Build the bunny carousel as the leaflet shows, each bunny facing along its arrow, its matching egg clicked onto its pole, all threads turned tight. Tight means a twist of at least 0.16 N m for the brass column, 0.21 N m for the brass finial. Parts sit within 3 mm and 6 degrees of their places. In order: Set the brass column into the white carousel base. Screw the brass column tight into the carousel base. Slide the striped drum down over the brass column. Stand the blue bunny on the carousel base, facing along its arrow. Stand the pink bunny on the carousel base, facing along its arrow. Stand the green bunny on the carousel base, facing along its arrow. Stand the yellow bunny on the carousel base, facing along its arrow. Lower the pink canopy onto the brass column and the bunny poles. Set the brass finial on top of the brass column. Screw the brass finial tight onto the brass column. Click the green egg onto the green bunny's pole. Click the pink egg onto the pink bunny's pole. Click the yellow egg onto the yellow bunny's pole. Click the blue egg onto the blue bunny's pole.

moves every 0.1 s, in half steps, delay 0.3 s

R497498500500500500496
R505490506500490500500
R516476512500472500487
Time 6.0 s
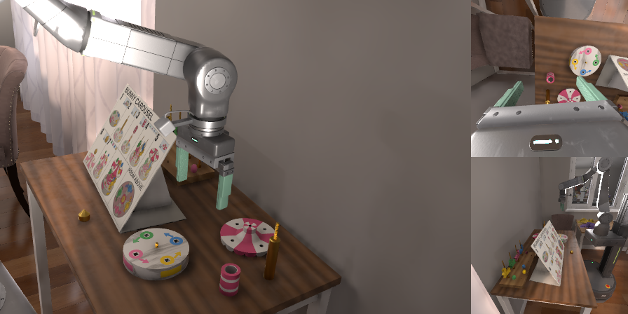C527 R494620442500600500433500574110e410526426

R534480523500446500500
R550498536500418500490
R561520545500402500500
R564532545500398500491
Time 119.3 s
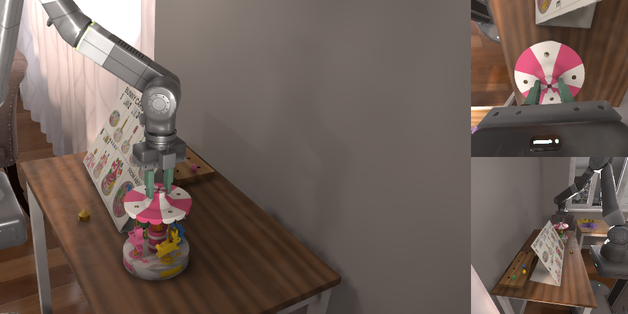C527 R469648482500600500581500559034e397534501

R497520500
R497514500
hold
hold
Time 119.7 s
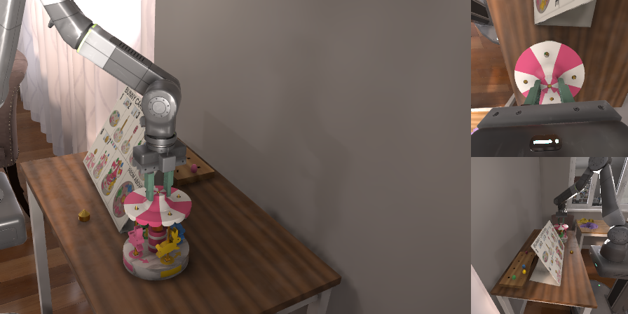C527 R469651483500600500582500557034e398535501

hold
R497500500500500500516
hold
hold
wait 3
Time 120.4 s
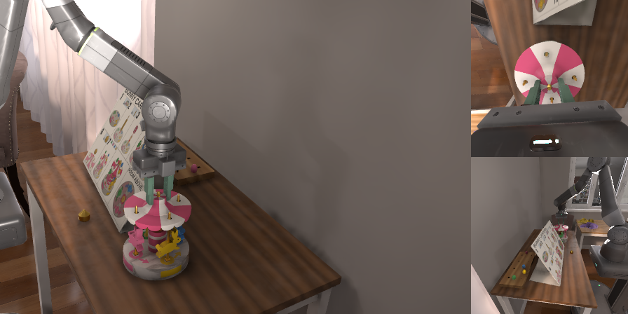C527 R469653482500600500583500556034e399535501

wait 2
R495472503500498500500
R488452508500490500500
R459460526500458500500
R431484544500426500500
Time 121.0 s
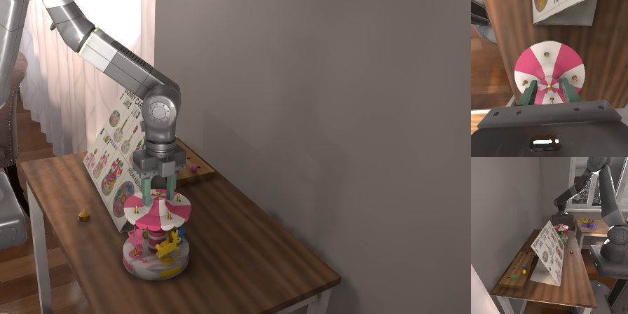C527 R469653482500600500583500556050e399536501

R413510556500408500500
R408530559500402500500
R405540560500398500500
R405544560500396500500
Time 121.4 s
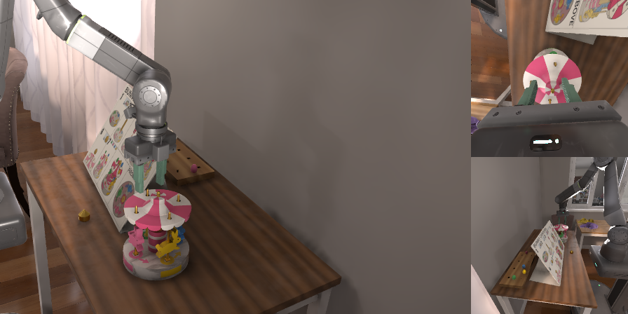C527 R461646488500600500562500578050e389531503

R407546558502398501500
R407548558502400501500
R412554555502404501500
R419562553500412500500
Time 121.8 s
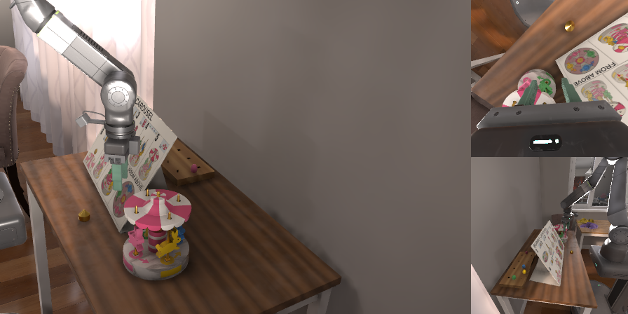C527 R441654500501600499492501600050e379527507

R435570542500428500500
R449574531502444501500
R469568519502466501500
R485556509500486500500
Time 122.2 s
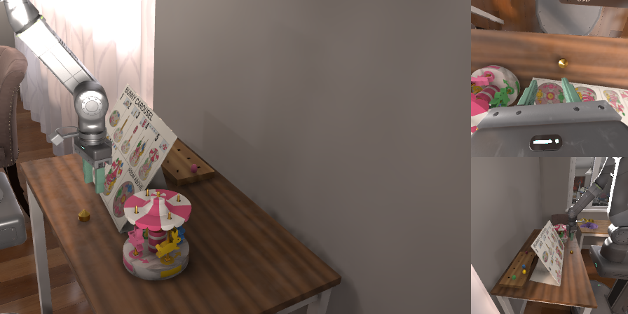C527 R422666512500600500428501570050e377527513

R495540503500496500500
R499524502
hold
R498502499
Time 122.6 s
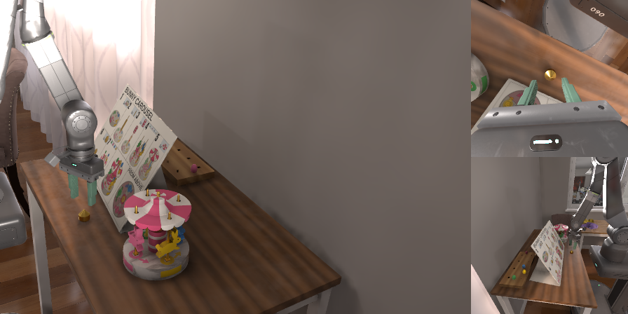C527 R415681517500600500412500547050e390533523

hold
hold
hold
hold
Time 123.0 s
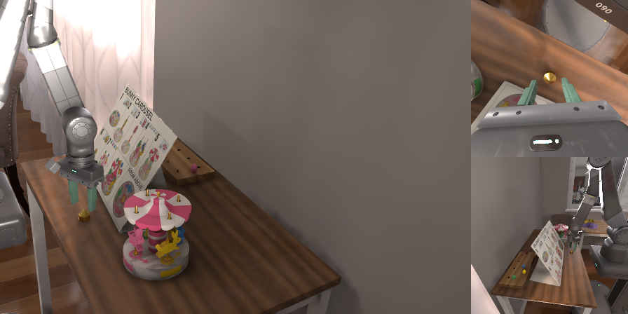C527 R415684517500600500411500546050e394536525

hold
R501500498
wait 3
R498516499
R499532502
R500540503
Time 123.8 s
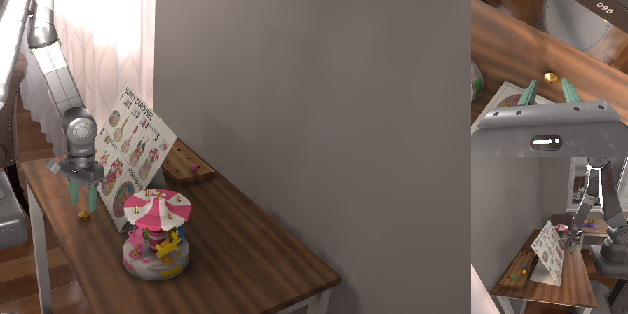C527 R415684517500600500411500546050e394536525

R500536500
R498528499
R498516499
R498506499
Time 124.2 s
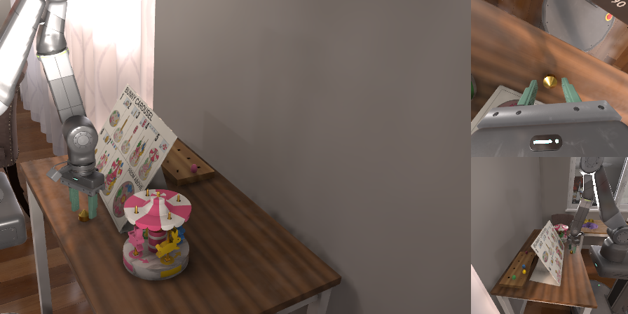C527 R415691517500600500411500546050e401540529

hold
hold
R499500502500500500460
R499500502500500500460
R498500499500500500460
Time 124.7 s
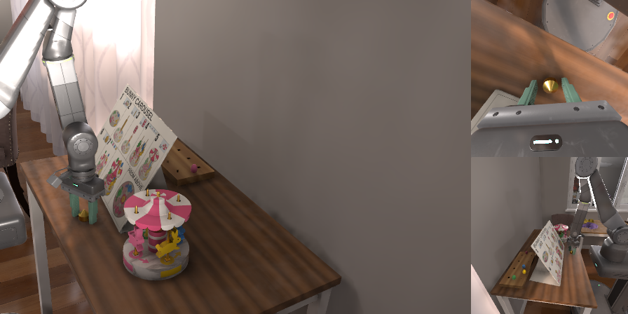C527 R415694517500600500411500546050e406544531

hold
hold
R499498502500500500471
hold
hold
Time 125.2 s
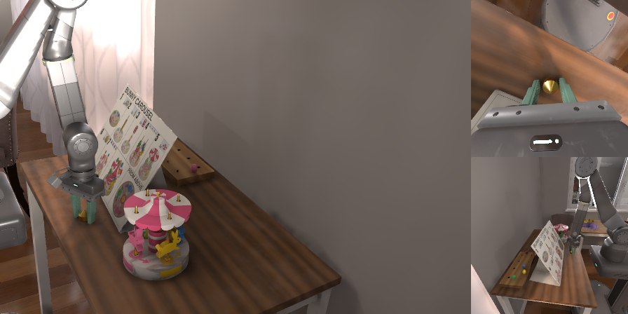C527 R415694517500600500411500546029e406544531

hold
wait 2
R503476497500496500500
R509448492500490500500
R525426482501474498500
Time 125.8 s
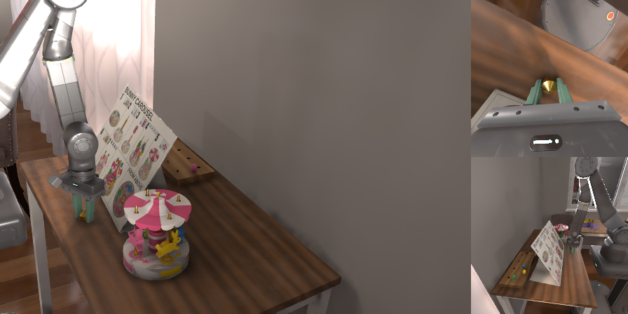C527 R415694517500600500411500546029e406544531

R542416470500458500500
R556414463500446500500
R562416458500438500500
R568418455500434500500
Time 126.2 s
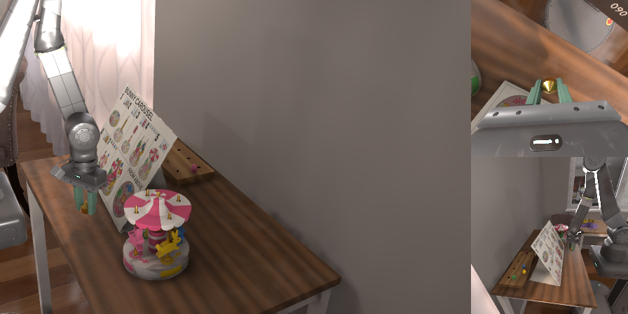C527 R418685515500600500407500538029e396536524

R571420454498432499500
R571422454498430499500
R571424454498430499500
R571424454498430499500
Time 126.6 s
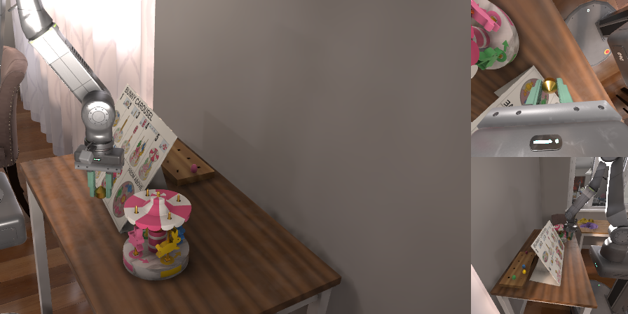C527 R431666507500600501400500494029e383529511

R571424454500430500500
R571424454500430500500
R572430455500430500500
R569442456498430499500
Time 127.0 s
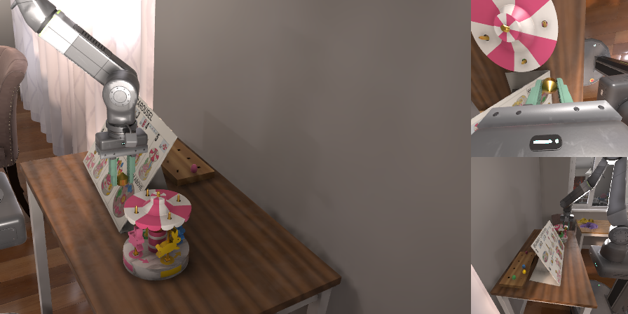C527 R447649497500600500416500445029e380527506

R564460459498436499500
R543492473500456500500
R521520486500478500500
R507526495500492497500
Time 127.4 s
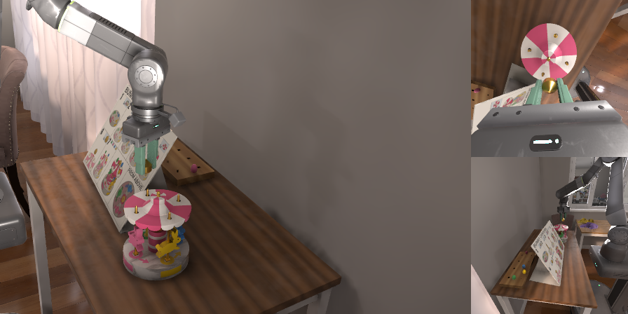C527 R463635487500600500455500411029e385529502

R498518499
R496508502
R497502503500500500500
hold
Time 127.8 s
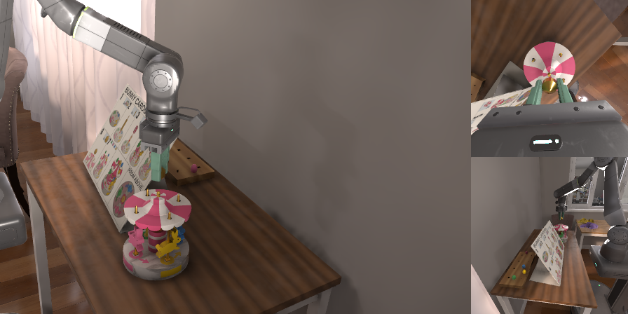C527 R469637482500600500475500403029e391531501

hold
hold
hold
R496496502
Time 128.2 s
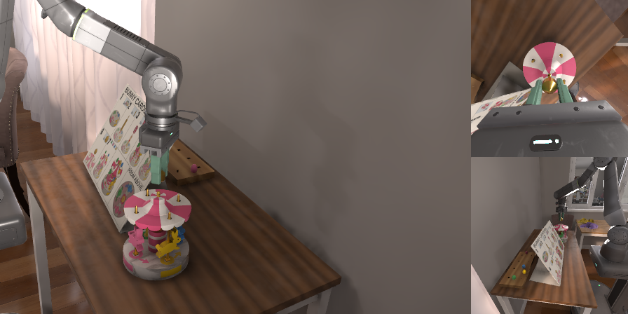C527 R469638483500600500475500403029e391532501

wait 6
R497504500
R500512500
R500522500
R500528500
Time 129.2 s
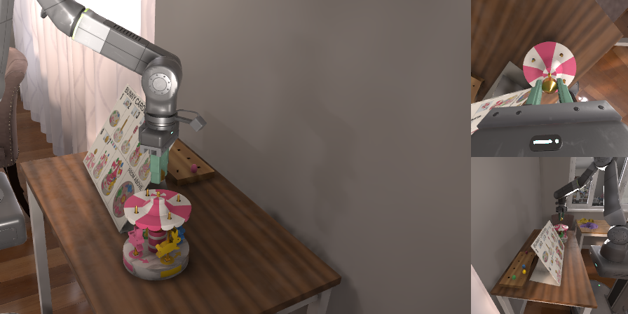C527 R469638483500600500475500403029e391532501

R497526500
R497522500
R499516502
R499512502
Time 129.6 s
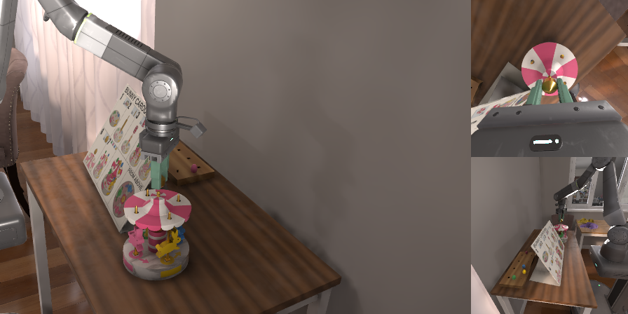C527 R469642482500600500475500403029e394533501

R497506500
hold
hold
hold
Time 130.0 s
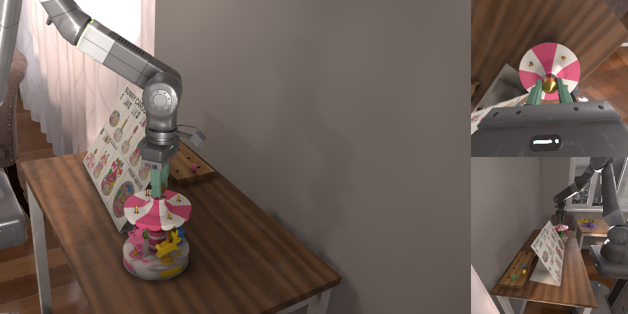C527 R469646483500600500475500403029e396534501

R497502500
R497506500500504500500
R497504500500524500500
R497500500500552500500
R497500497500580500500
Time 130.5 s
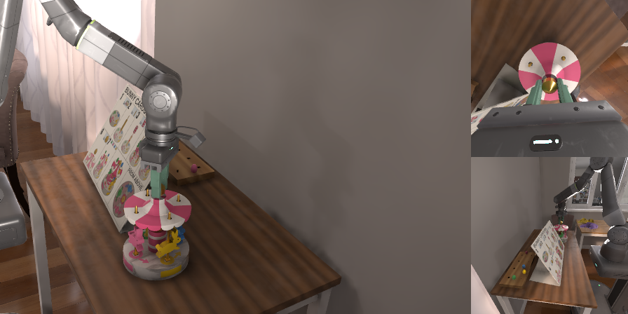C527 R469647482500600500475500403029e396534501

R497500497500600500500
R496500499500610500500
R496500499500612500500
R496500499500610500500
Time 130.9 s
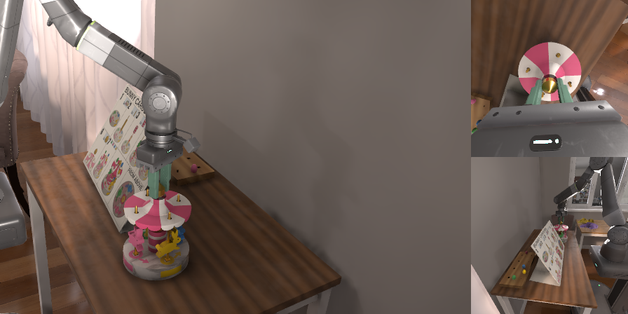C527 R469647482500600501443501418029e397534500

R496500499500610500500
R496500499500612500500
R496500499500612500500
R496500499500612500500
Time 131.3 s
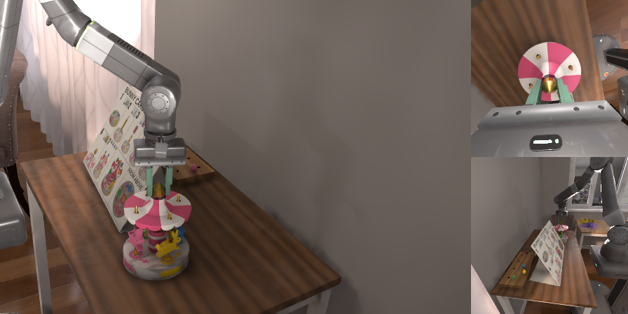C527 R469647482501600500401501486029e396534500

R494500501500612500500
R496500502500610500500
R496500502500610500500
R496500502500612500500
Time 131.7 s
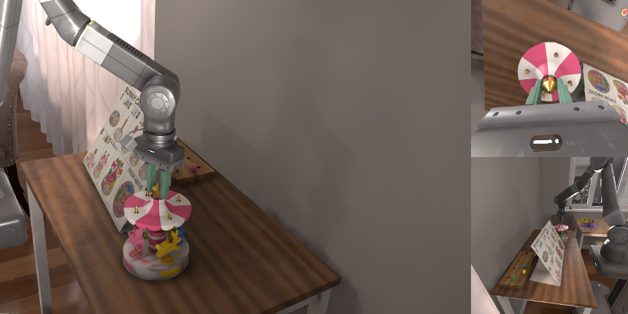C527 R469647482501600500423500564029e396534501

R496500502500612500500
R497500500500612500500
R497500500500612500500
R497500500500610500500
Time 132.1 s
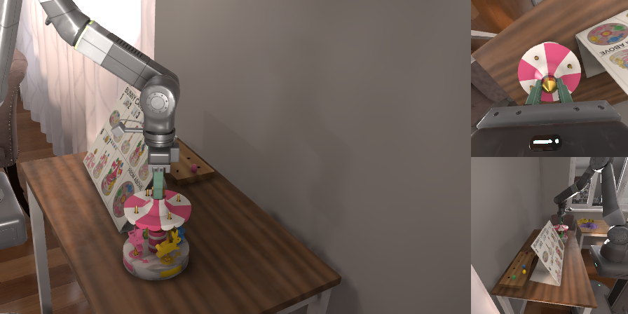C527 R468648483500600500495500600029e396534501

R497500500500610500500
R499500502500612500500
R499500502500612500500
R497500500500612500500
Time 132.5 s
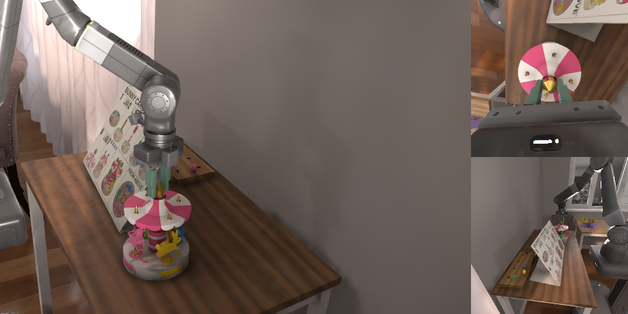C527 R468648483500600500570500571029e396534501

R498500499500612500500
R498500499500610500500
R498500499500610500500
R498500499500612500500
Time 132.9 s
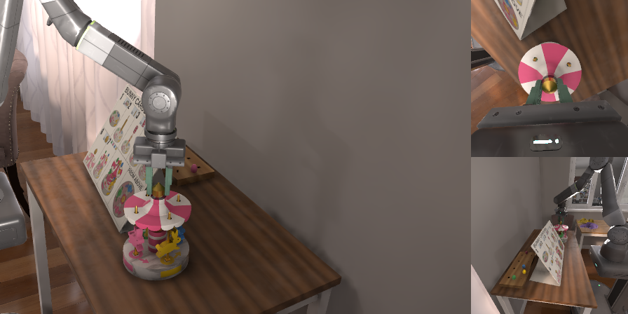C527 R469648483500600500600500496029e396534501

R498500499500608500500
R498500499500590500500
R498500499500568500500
R497500500500538500500
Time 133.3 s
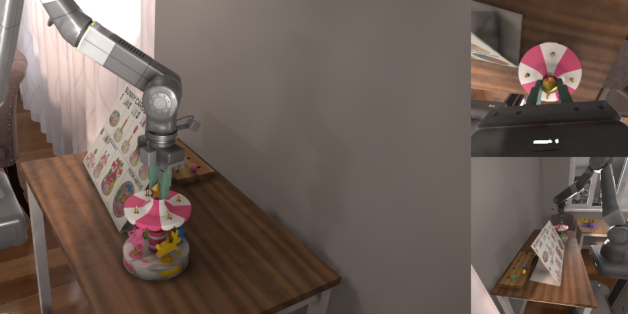C527 R469648483500600500565500424029e397534501

R497500500
R497500500500502500500
hold
R497500500500500500511
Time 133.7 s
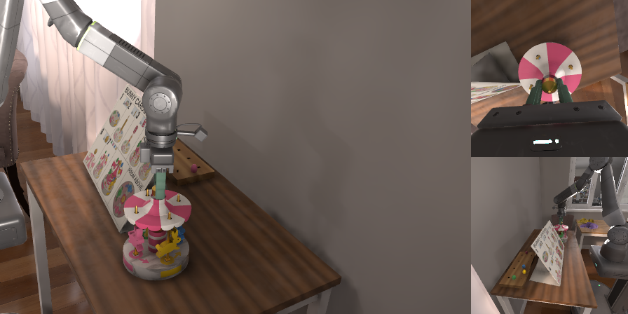C527 R469648483500600501519501402029e397534501

hold
hold
hold
hold
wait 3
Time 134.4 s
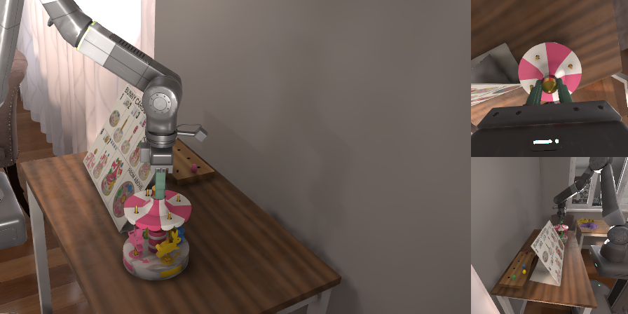C527 R469648483500600501518501402029e397534501

R497498500500496500500
R497498500500474500500
R497498500500448500500
R497498500498420499500
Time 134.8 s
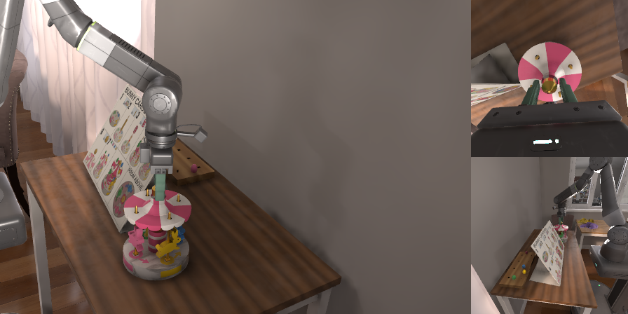C527 R469648483500600501519501402040e397534501

R497498500498400499500
R496498502500390500500
R497498500500388500500
R497498500500388500500
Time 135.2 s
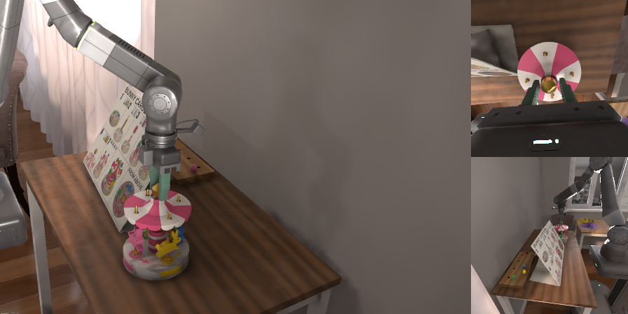C527 R469648482500600500560500420040e397534501

R497498500500390500500
R496498502500390500500
R496498502500388500500
R497498500500388500500
